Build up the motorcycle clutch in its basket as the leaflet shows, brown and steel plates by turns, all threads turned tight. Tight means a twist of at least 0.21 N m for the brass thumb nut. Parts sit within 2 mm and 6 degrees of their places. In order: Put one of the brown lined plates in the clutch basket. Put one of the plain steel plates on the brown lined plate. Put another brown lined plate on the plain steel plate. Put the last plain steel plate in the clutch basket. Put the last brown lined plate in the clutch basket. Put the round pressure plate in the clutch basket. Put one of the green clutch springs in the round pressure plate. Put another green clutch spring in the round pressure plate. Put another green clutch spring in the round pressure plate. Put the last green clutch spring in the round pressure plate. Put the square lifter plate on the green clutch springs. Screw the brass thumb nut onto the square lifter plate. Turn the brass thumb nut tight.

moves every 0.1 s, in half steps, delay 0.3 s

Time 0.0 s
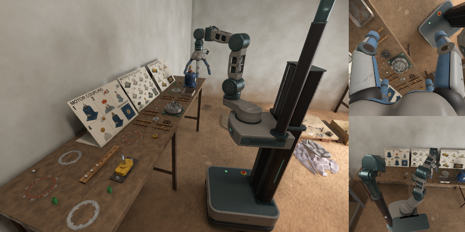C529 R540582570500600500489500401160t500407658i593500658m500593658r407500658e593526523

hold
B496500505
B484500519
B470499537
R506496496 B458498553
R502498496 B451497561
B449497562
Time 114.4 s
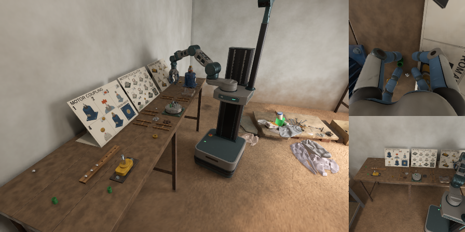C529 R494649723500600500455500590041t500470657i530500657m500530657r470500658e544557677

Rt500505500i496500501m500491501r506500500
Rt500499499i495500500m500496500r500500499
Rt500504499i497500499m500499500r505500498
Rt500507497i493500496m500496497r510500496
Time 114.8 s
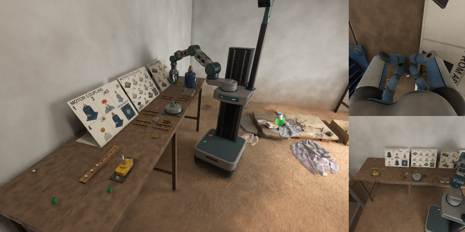C529 R494649723500600500455500589021t500480658i520500658m500520657r478500659e544557677

Rt500510496i490500494m500492495r515500494
Rt500510496i490500495m500491495r516500493
Rt500509496r515500493
Rm500497498
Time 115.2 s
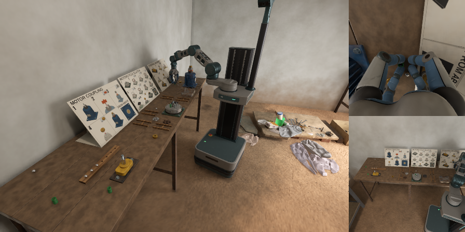C529 R494649723500600500455500589015t500481657i514500655m500515655r479500658e544557677

hold
hold
R500488500
R501476498
R500458496
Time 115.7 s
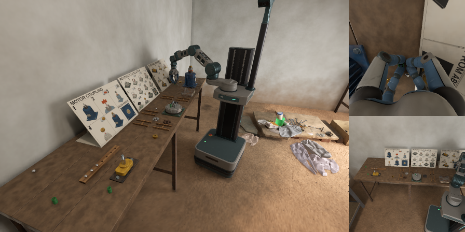C529 R494649723500600500455500589011t500482657i510500653m500512653r479500658e544557677

R501448487498494499500
R500446465498484499500
R502454440500474500500e517452462
R502464422501466498500e518448453
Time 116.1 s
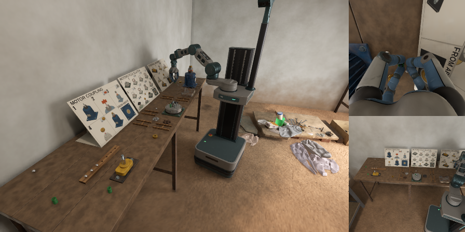C529 R494641722500600500454500589011t500482657i510500653m500512653r479500658e545554675

R504474417501462498500e516454448
R501484413498462499500
R502488407498460499500
R504488408498460499500
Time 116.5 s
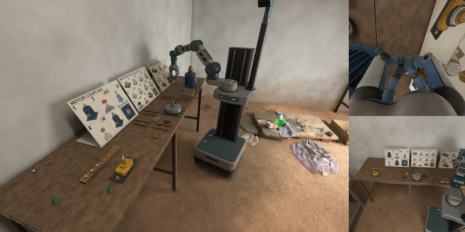C529 R495633707500600501435499576011t500482657i510500653m500512653r479500658e549543665

R504490408500462500500
R501492404500462500500
R502492400499462497500
R502492396499462497500
